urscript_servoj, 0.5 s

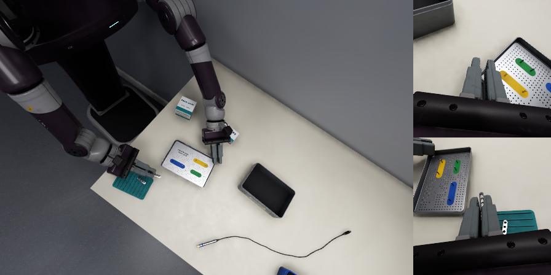R joints 12 28 73 53 -55 -36 -153, 599 -190 58, 75 34 -57, 42 -91 1, 7. L joints -7 90 -12 59 106 26 53, 735 11 31, 65 -50 -57, -61 -79 0, 10. Torso joints 760. Camera 742 -214 726, -13 35 -93, 73 66 15
servoj([0.2052, 0.4825, 1.2658, 0.9225, -0.9677, -0.6308, -2.6785]) # right
rq_move(235) # right
servoj([-0.1244, 1.5675, -0.2145, 1.0333, 1.8552, 0.4487, 0.9298]) # left
rq_move(228) # left
set_torso([0.760])

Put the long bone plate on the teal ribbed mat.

servoj([0.4762, 0.5567, 1.2129, 0.9614, -1.2985, -0.7925, -2.6616]) # right
rq_move(236) # right
servoj([-0.1263, 1.5696, -0.2147, 1.0303, 1.8558, 0.4442, 0.9333]) # left
rq_move(234) # left
